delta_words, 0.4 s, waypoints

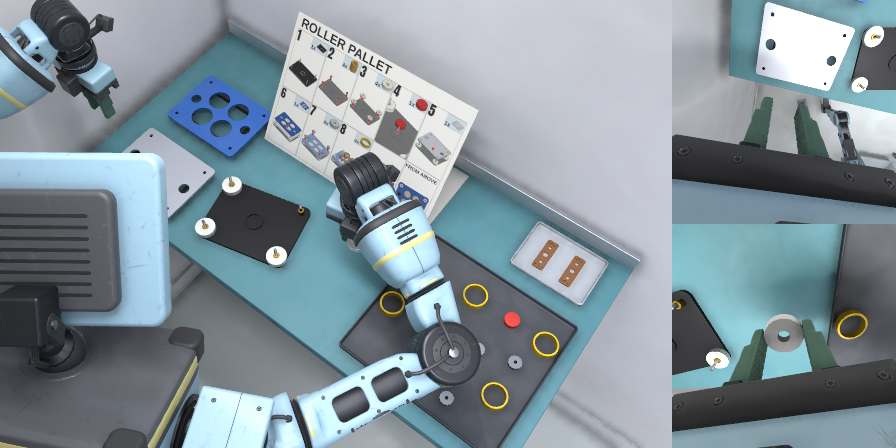R 23 1131 613, -1 100 0, 88 1 -47, 41. L -453 979 818, 0 100 1, 79 1 -61, 27. Base. Camera 1231, -2 87 50, 100 2 0

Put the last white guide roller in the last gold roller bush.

R left 118 away 113 tipaway 0 close 10 L right 0 B500500500
